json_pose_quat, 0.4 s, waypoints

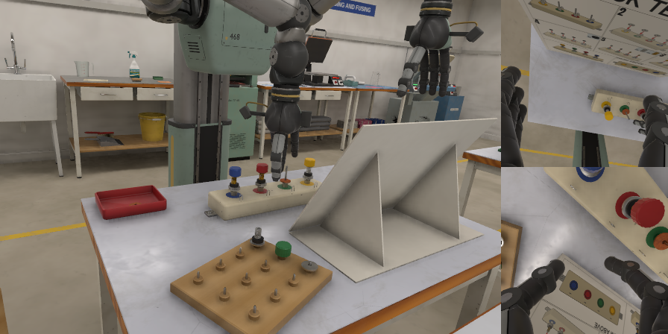R 476 -179 124, 1 0 -100, -59 80 0, 43, tips 0 -31 145, 23 104 128, 0 30 147, -23 104 128. L 621 93 312, 0 0 -100, 0 -100 0, 126, tips 0 76 145, 23 -74 147, 0 -74 147, -23 -74 147. Base. Camera 982 -713 357, -71 63 -30, 65 76 7
{"right": {"position": [0.476, -0.179, 0.124], "rotation": [0.005, -0.312, 0.950, -0.001], "gripper": 0.043, "thumb": [0.000, -0.031, 0.145], "index": [0.023, 0.104, 0.128], "middle": [0.000, 0.030, 0.147], "ring": [-0.023, 0.104, 0.128]}, "left": {"position": [0.621, 0.093, 0.312], "rotation": [0.001, -1.000, 0.000, 0.002], "gripper": 0.126, "thumb": [0.000, 0.076, 0.145], "index": [0.023, -0.074, 0.147], "middle": [0.000, -0.074, 0.147], "ring": [-0.023, -0.074, 0.147]}, "base": [0.000, 0.000, 0.000]}

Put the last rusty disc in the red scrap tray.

{"right": {"position": [0.413, -0.085, 0.125], "rotation": [0.000, -0.313, 0.950, 0.003], "thumb": [0.000, -0.031, 0.144], "index": [0.023, 0.104, 0.129], "ring": [-0.023, 0.104, 0.129]}, "left": {"position": [0.620, 0.094, 0.312], "rotation": [0.001, -1.000, 0.000, 0.001]}}
